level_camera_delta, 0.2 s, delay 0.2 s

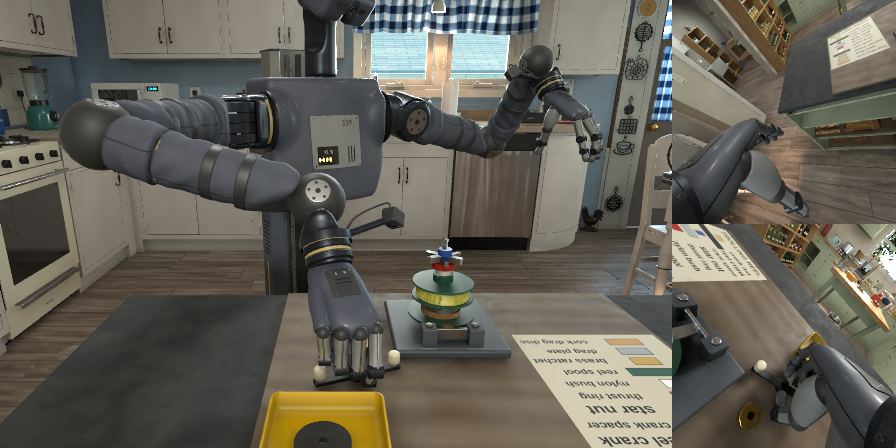R 25 331 476, 0 100 0, 33 0 -94, 11, tips 17 28 107, 17 65 108, 7 43 74, -10 41 66, -22 39 60. L 498 132 1004, 0 100 0, -51 0 86, 96, tips 15 12 123, 21 -106 124, 4 -106 125, -13 -107 122, -28 -104 102. Base. Camera 344, 0 28 96, 100 0 0

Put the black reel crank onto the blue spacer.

R500499500500500500497t500500499i501495499m500500499r500500500l501500499 B500500500
